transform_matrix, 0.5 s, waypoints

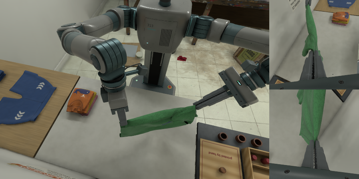R 731 -36 381, 28 14 -95, 85 44 31, 4. L 601 223 378, 32 -63 -71, -89 -45 0, 3. Base. Camera 882 56 875, -50 -15 -85, -25 97 -2
right matrix: -0.457 0.845 0.277 0.731 0.889 0.435 0.140 -0.036 -0.003 0.310 -0.951 0.381; gripper: 0.004
left matrix: 0.318 -0.892 0.320 0.601 -0.631 -0.451 -0.631 0.223 0.707 -0.002 -0.707 0.378; gripper: 0.003
base: 0.000 0.000 0.000

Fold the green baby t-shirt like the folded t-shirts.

right matrix: -0.435 0.819 0.375 0.792 0.901 0.397 0.178 -0.008 -0.003 0.415 -0.910 0.377; gripper: 0.000
left matrix: 0.342 -0.877 0.338 0.669 -0.617 -0.481 -0.623 0.256 0.709 0.005 -0.705 0.374; gripper: 0.005
